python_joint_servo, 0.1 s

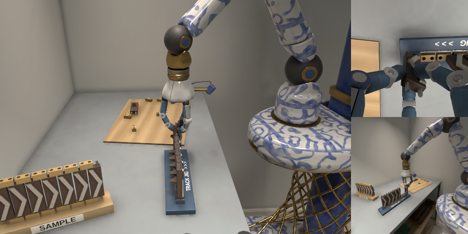R joints 13 22 24 110 -11 51 -31, 480 50 953, 0 1 -100, 68 73 1, 14, tips 0 -14 145, 14 7 146, -14 7 146. Torso joints 519. Base. Camera 678 843 1375, -21 -88 -43, -97 24 -1
arm.servo_j([0.230, 0.377, 0.417, 1.911, -0.186, 0.889, -0.540])
arm.gripper.move(0.014)
arm.move_thumb(0.000, -0.014, 0.145)
arm.move_index(0.014, 0.007, 0.146)
arm.move_middle(-0.014, 0.007, 0.146)
torso.move(0.519)
base.move(0.000, 0.000, 0.000)

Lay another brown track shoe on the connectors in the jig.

arm.servo_j([0.237, 0.358, 0.424, 1.897, -0.175, 0.921, -0.557])
arm.gripper.move(0.000)
arm.move_thumb(0.000, -0.008, 0.143)
arm.move_index(0.004, 0.002, 0.140)
arm.move_middle(-0.003, 0.002, 0.141)
